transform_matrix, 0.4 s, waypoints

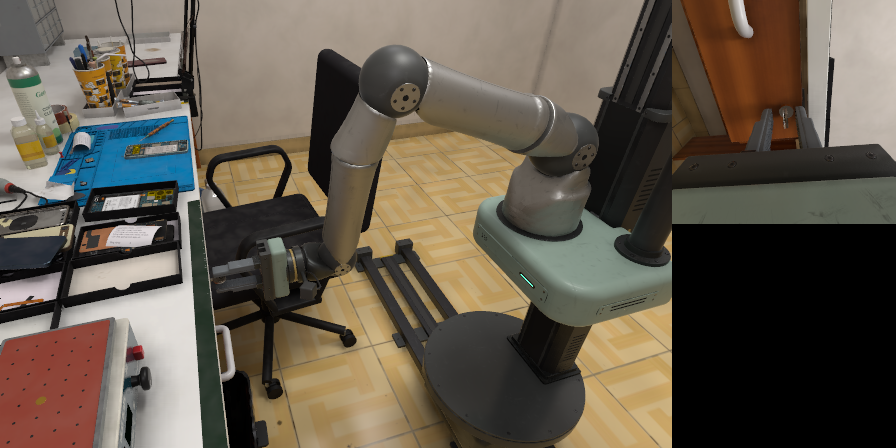R 679 -50 67, 100 0 0, 0 -1 100, 27. Camera 661 588 614, -25 -78 -57, -95 30 0
matrix: -0.002 -0.002 1.000 0.679 1.000 -0.005 0.002 -0.050 0.005 1.000 0.002 0.067; gripper: 0.027

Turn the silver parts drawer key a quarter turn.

matrix: -0.002 -0.001 1.000 0.682 1.000 -0.006 0.002 -0.050 0.006 1.000 0.001 0.067
